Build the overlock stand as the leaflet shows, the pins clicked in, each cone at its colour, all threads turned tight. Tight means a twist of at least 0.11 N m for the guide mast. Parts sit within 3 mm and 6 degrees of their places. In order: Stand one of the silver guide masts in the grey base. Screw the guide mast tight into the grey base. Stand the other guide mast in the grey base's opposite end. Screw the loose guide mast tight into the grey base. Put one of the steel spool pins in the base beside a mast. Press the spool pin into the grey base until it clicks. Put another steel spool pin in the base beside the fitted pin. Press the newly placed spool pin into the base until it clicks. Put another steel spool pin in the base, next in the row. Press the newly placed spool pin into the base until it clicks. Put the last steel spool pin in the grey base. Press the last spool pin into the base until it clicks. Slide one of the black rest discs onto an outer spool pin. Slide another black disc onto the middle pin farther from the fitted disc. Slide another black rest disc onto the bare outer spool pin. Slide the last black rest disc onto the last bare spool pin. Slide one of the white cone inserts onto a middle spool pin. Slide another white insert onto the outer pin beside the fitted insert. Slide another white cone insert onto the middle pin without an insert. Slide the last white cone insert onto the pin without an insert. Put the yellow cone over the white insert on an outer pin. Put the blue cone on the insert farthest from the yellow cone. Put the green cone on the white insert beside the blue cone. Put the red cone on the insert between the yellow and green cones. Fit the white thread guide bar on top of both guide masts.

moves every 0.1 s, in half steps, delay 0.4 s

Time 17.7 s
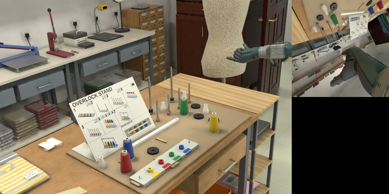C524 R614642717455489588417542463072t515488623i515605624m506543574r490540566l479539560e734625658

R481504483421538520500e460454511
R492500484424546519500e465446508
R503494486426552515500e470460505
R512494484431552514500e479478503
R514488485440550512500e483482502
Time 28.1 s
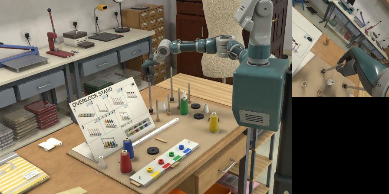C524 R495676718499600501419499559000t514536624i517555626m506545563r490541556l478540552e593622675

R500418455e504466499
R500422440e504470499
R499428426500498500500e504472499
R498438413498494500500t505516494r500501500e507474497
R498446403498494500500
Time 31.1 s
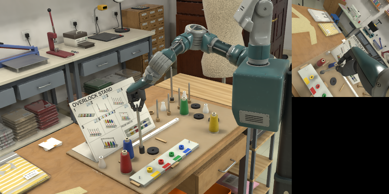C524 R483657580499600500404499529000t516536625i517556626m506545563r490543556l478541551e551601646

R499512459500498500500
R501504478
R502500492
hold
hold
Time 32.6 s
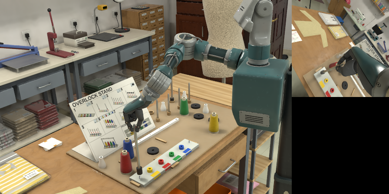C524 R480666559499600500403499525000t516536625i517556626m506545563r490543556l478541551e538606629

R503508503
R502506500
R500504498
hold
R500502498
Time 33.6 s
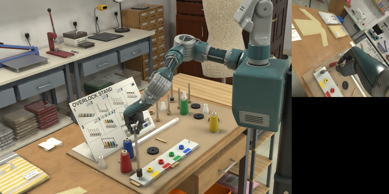C524 R480670560499600500403499525000t516536625i517556626m506545563r490543556l478541551e538608629

hold
R502498499
hold
hold
hold
hold
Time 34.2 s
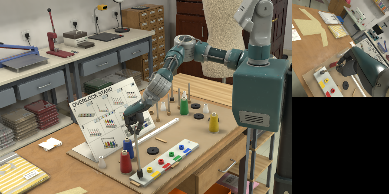C524 R480670560499600500403499525000t515536624i517556626m506545563r490543556l478541551e538609629

hold
R502492499
R502484499
R500484498
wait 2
R502500499t503515495i503483493
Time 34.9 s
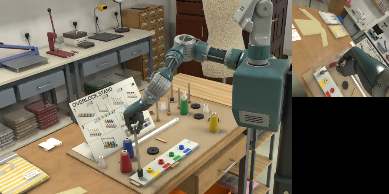C524 R480669560499600500403499525000t515536624i517556626m506545563r490543556l478541551e538608630

hold
R500502498
R497504497t501513496
R497506497t501512496
R497506497t500498501i497503501m500499511r500497510l501498509
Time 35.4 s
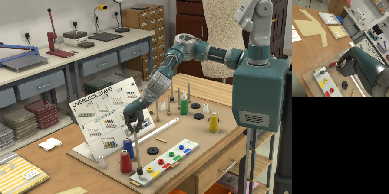C524 R480668560499600500403499525000t515536624i518555626m506545563r490543556l478541551e538607630

Rt500501501i497501501
Rt500502501
Rt500504500
Rt501505498i501495498l500500499
Rt501505498m500500497r500501498l500500498
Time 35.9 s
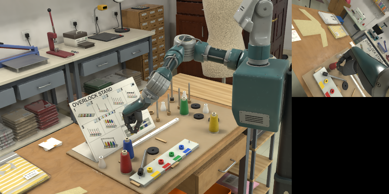C524 R479669560499600500403499525000t515540624i518552625m506543569r490540561l479540555e538608629

Ri501495499r500500497l500500497
R503498507m500500497r500500497
R504498517498498501500m500500497r500500498
R507516539491496502500t501500499i500499499m500500499
R510542560485496503500t501493500i499508500m500500502r500500502l501500501
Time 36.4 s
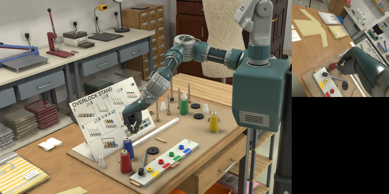C524 R479669560499600500403499525000t514541624i517552625m506544572r490540565l479539558e538608629

R513564575478494505500t501487500i498516500m500500505l500500502
R514576579474492506500e570564597
R516582580470490505500t500492500m500500502r500500502l500500502
R516582578468490505500
R515584577470490505500
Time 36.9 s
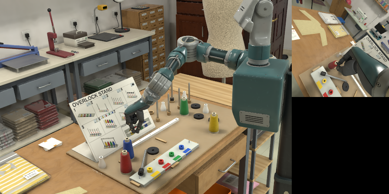C524 R480674569497600492403499522000t515537624i517554626m506544571r490540564l479539557e542612639

R511586575470490505500e580552552
R512586573472492504500
R511582568477492503500
R509566556483494502500
R507546541491498502500
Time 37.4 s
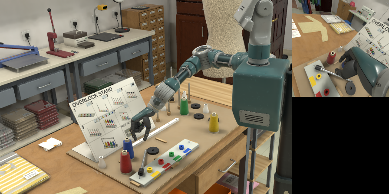C524 R484696590495594466401499513013t515527624i515567626m506544574r490540566l479539560e564631661

R504524519496500501500
hold
R500498498
hold
hold
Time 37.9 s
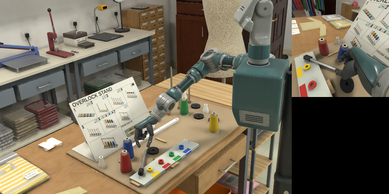C524 R486714605495587451400499508014t515526624i515567626m506544574r490540566l479539560e575637667

Rt499497501i499505501
Rt499486502i499517502
Rt500473501i500530500
Rt501467498i501532497
Rt501475497i501522496
hold
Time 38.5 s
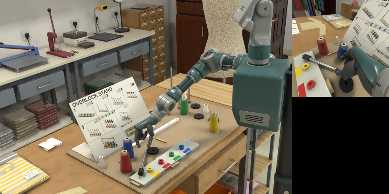C524 R486714605495587450400499508017t515525625i515570626m506544574r490540566l479539560e576637667

Rt500495499i500505499
hold
hold
hold
Ri500501500
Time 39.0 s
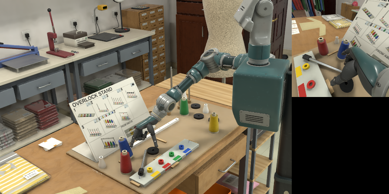C524 R486714605495587450400499508070t515489623i515605624m506544574r490540566l479539560e576637667

Rt500503501i500496501
Rt500509501i500491501
Rt500511501i500488501
Rt500512500i500487495
Rt500509497i500487489
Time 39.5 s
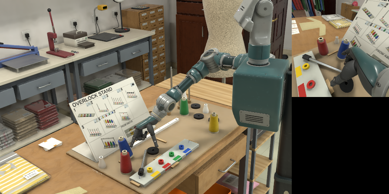C524 R486714605495587450400499508071t515488623i515605624m506544574r490540566l479539560e576637667

Rt500510491i501487483
Rt501512483i501489487
Rt500510485i501490493
Rt500510491i501490499
Rt500511497i500495500
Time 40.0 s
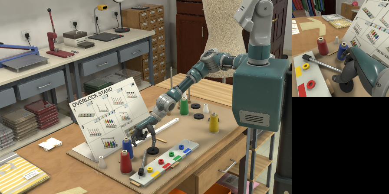C524 R486714605495587450400499508044t516505623i516583617m506544574r490540566l479539560e576637667

Rt501507500i500499500
Rt500501499i500497499m500500499r500500499l500500499
Ri500498500m500500501r500501500l501500500
Rt500500499m500500501
Rt501504500m500500501r500500501
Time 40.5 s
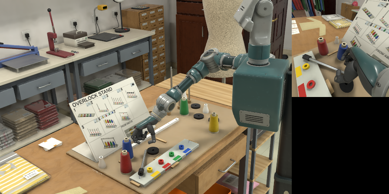C524 R486714605495587450400499508019t516522607i517569608m506544574r490540566l479539560e576637667

hold
Rt500502500i500497499m500500499r500500499
Rt500499500i500499500r500500499
Rt500501500i500501500r500500499
Ri500501500r500500501
Ri500501500
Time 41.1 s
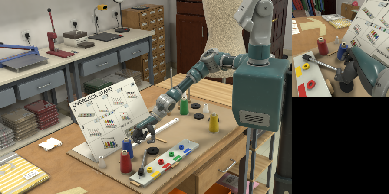C524 R486714605495587450400499508016t517524606i517568608m506544575r490540566l479539560e576637667

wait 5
R499500496
hold
R501498494
R503498497
hold
R501504496
R501512496
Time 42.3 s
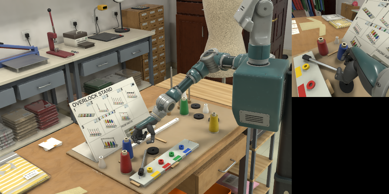C524 R486714605495587450400499508014t517526606i517568608m506544574r490540566l479539560e575637667

R503520495
R503526495500498500500
R504532493
R501534494
R501532496501500502500
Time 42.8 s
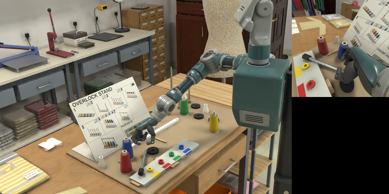C524 R486716605495587450400499508014t517526606i517568608m506544574r490540566l479539560e575638667

R503532497
R502528499
R501520496
R501512496
hold
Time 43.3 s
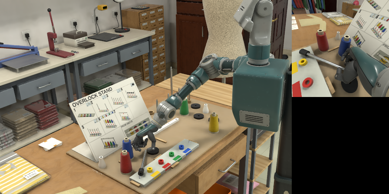C524 R486724605495587450400499507014t517526606i517568608m506544574r490540566l479539560e575644665

hold
hold
R503502497
R501506496
R500510498
R501512496
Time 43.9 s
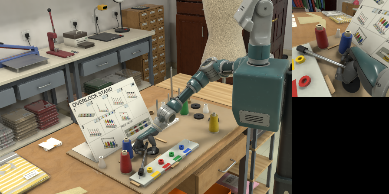C524 R486728605495587451400498507014t517526606i517568608m506544574r490540566l479539560e575647664

R502512499
R502512499
R503498497m500500501
Rr500500501
hold
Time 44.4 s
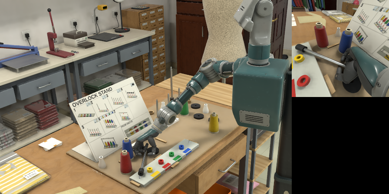C524 R486730605495587450400498507014t517526606i517568608m506544574r490540566l479539560e574648664

hold
hold
hold
R502500499
R502500500502500499500
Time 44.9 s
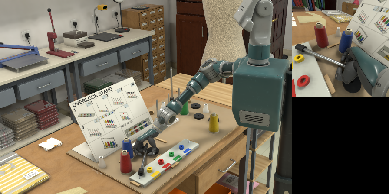C524 R486730605495587451400499507014t517527606i517568608m506543574r490540566l479539560e574649664

R502500500507500497500
R500500498511500498500
R500500498511500498500
R502498499513500499500
R502498500513500499500
R502500500513500499500
R500500500513500499500
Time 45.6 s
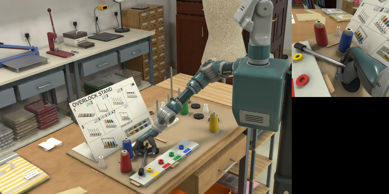C524 R486730605496589454400499507014t517527606i517568608m506543574r490540566l479539560e574649663

R501500502510500500500
R501500504510500500500
R503500507513500499500
R503500507511500498500
R502500509508500500500
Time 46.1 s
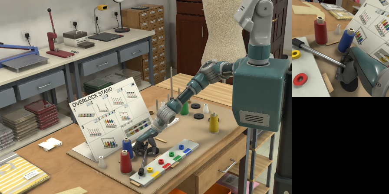C524 R486730606497593464400500508014t517527606i517568608m506543574r490540566l479539560e574650663

R502502509508500500500
R502500509506500499500
R502500509
R502500511
R501502506
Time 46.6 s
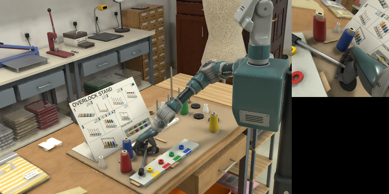C524 R487731609497596473400500508014t517527606i517568608m506543574r490540566l479539560e574650663

R500504500
R501508496
R501506496
R500498498
hold
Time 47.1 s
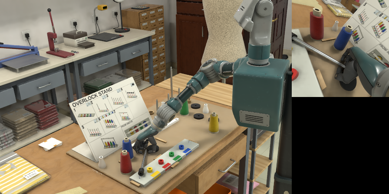C524 R487731612498597476400500508014t517527606i517568608m506543574r490540566l479539560e575649664

hold
hold
hold
hold
R503500497t500505500i500495500
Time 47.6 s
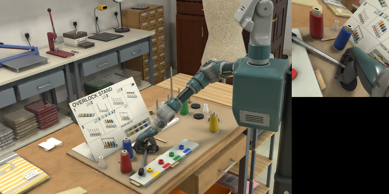C524 R487731612498597476400500508014t517527606i517568608m506543574r490540566l479539560e574649663

hold
Ri500495500
Ri500495500
Ri500495500
Rt500502500i500495500
Rt500503500i501495500
Rt500504500i501495500
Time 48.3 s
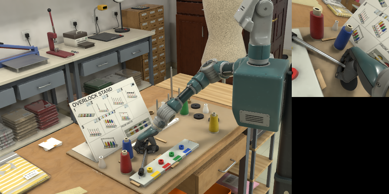C524 R487731612498597475400500508008t517531606i518563608m506543574r490540566l479539560e575649664

Rt500504500i501495500
R501502496t500501499i500498499m500500499
Rt501503498i501497497m500500497r500500497l500500498
hold
Rt501505498i501495498m500500497r500500497l500500497
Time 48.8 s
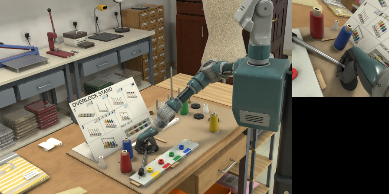C524 R487731612498597475400500508002t517533607i519557608m506543574r490540566l479539560e575649663

Rt500504499m500500497r500500497
Rm500500497r500500497l500500498
Rm500500497r500500497l500500498
hold
Rm500500497r500501498l501501498
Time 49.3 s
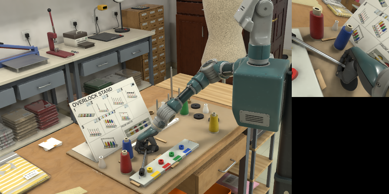C524 R487731612498597475400500508001t518534606i519556608m506544571r490540563l479539557e575649663

hold
R500496498
R500490498m500501498r499501499l500501499
R500484498t500503499i500496498m500501499
R500480498t501502499i500497498m500501500
R501476496m500500502r500500501l500499501
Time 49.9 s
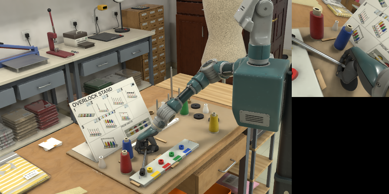C524 R487731612498597475400500508001t518534606i519556608m506544566r490541559l479540554e575649663

R501468496m500499503
R500460498r500500502
R500450498
R502446499
R500446498e502462511
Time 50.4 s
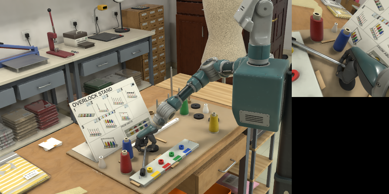C524 R487727612498597475400500508002t518534607i519556608m506545565r490541558l479541553e575647664

R500452498
R501460496
R501474496
R500488498
hold
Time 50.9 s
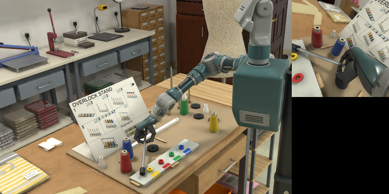C524 R487715612498597476400499508001t518534607i519556608m506544567r490541560l478540554e576640667

hold
R501490496
R501480496t500504498i501495497
R500466498t500505498i501494497m500501498r500501498l500501499
R500452498r500501497l500501498
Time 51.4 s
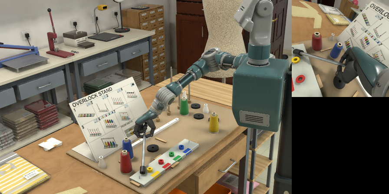C524 R487709612498597476400500508001t518534607i519556608m506544567r490541560l478540554e576636668

R500436498t500506497m500500497
R501424496i501494497m500501498r500501498l500501498e506456508
R501418496t501507496r500501498e503450505
R501420496t501508496i502493496e505452505
R500432498m500500499
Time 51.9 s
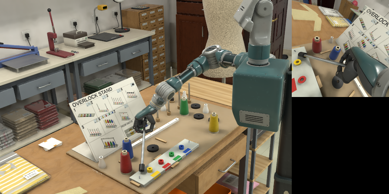C524 R487701612498597476400500508001t518534607i519556608m507545565r490542558l478541553e577633669

R500444498
R501458496
R501470496
hold
R500496498
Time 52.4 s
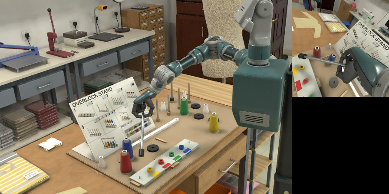C524 R487682612498597476400499508002t518534607i520556608m507546563r490543556l478542551e579622670

hold
hold
R500484490504496499500
R498470481508490500500
R496464466516480500500
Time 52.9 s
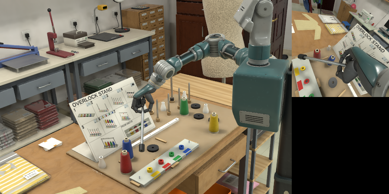C524 R487677612498597476400500508002t518534607i520556608m507546563r490543556l478542551e579619670

R493470451522474501500
R493476445526472502500e454466471
R495484443526472502500
R494486447526470504500
R495490450525470506500
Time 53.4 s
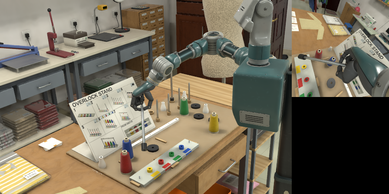C524 R487672609500598482400500500002t518534607i520556608m507546563r490543556l478542551e576615669

R497492452525470508500
R497494450524472510500
R497494452524472512500
R497496452524470512500e472480471
R499496452522470511500
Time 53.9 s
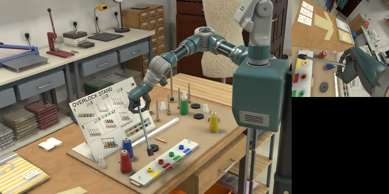C524 R484668595497600508404500471002t518534607i520556608m507546563r490543556l478542551e564608661

R498496454522472513500
R498498454521472515500
R498500454521470515500
R499500452519470517500
R499500452518470519500t502508496i500493496
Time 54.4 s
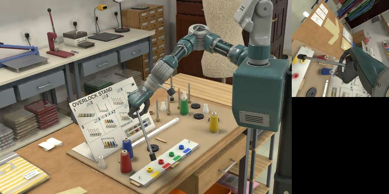C524 R483666584482595527416499446002t518534607i520556608m507546562r490543556l478542551e556603653

R499502451518472519500
R500504449518472521500
R498506446515470522500e478506472
R496510446514472520500
R497514452510478517500
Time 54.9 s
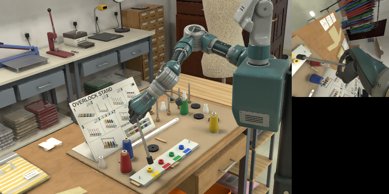C524 R481666573459584536433500426001t518534607i519556608m507546562r490543556l478542551e550602646

R498516465507484512500
R500510482503490507500
hold
hold
hold
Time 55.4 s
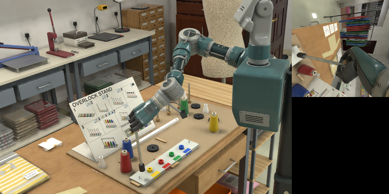C524 R479668560437570534452500412001t519534606i519556608m507545562r490543556l478542551e544604639

hold
hold
hold
hold
hold
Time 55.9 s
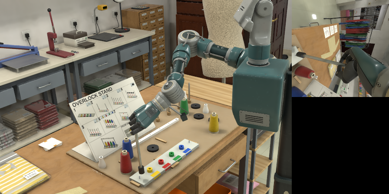C524 R479669558435569532455499411001t519534606i519556608m507545562r490543556l478542551e543606638

R500502500501500502500
R501506504503500505500
R501512504504500507500t500509496i501492496
R501514504504500507500
R502516500
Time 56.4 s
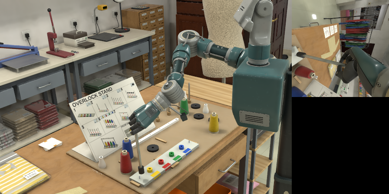C524 R479669559435569532455499411001t519534606i519556608m507545562r490543556l478542551e543606638

R502514499
R502510499
hold
R500500498
hold
